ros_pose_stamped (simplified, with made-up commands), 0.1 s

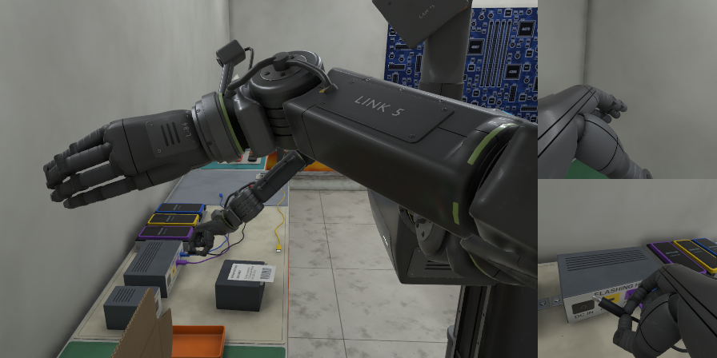R 526 -326 96, 35 36 -86, 71 -70 0, 0, tips 15 32 90, 16 45 91, 6 38 53, -8 35 47, -18 35 43. L 464 273 541, 70 -44 -57, -63 -75 -19, 81, tips 13 10 103, 18 -89 104, 3 -89 105, -11 -90 102, -24 -88 86. Base. Camera 280 681 681, 5 -94 -34, -100 -5 -1
right_pose: {position: {x: 0.5257, y: -0.3258, z: 0.0958}, orientation: {x: -0.890, y: -0.374, z: -0.241, w: 0.100}}
right_gripper: {position: 0.0000}
right_thumb: {thumb_x: 0.0146, thumb_y: 0.0319, thumb_z: 0.0897}
right_index: {index_x: 0.0159, index_y: 0.0446, index_z: 0.0909}
right_middle: {middle_x: 0.0056, middle_y: 0.0381, middle_z: 0.0527}
right_ring: {ring_x: -0.0085, ring_y: 0.0349, ring_z: 0.0474}
right_little: {little_x: -0.0182, little_y: 0.0348, little_z: 0.0427}
left_pose: {position: {x: 0.4643, y: 0.2734, z: 0.5412}, orientation: {x: 0.815, y: -0.346, z: 0.459, w: 0.076}}
left_gripper: {position: 0.0806}
left_thumb: {thumb_x: 0.0127, thumb_y: 0.0103, thumb_z: 0.1033}
left_index: {index_x: 0.0177, index_y: -0.0890, index_z: 0.1043}
left_middle: {middle_x: 0.0033, middle_y: -0.0895, middle_z: 0.1053}
left_ring: {ring_x: -0.0106, ring_y: -0.0901, ring_z: 0.1021}
left_little: {little_x: -0.0237, little_y: -0.0879, little_z: 0.0857}
base: {forward: 0.0000, left: 0.0000, turn_left: 0.000}

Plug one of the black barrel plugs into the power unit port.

right_pose: {position: {x: 0.5347, y: -0.2707, z: 0.0884}, orientation: {x: -0.934, y: -0.292, z: -0.194, w: 0.063}}
right_thumb: {thumb_x: 0.0162, thumb_y: 0.0403, thumb_z: 0.0853}
right_index: {index_x: 0.0176, index_y: 0.0370, index_z: 0.0865}
right_middle: {middle_x: 0.0056, middle_y: 0.0376, middle_z: 0.0534}
right_ring: {ring_x: -0.0086, ring_y: 0.0351, ring_z: 0.0473}
right_little: {little_x: -0.0179, little_y: 0.0348, little_z: 0.0426}
left_pose: {position: {x: 0.4645, y: 0.2738, z: 0.5411}, orientation: {x: 0.814, y: -0.346, z: 0.460, w: 0.077}}
base: {forward: 0.0001, left: 0.0000, turn_left: 0.000}
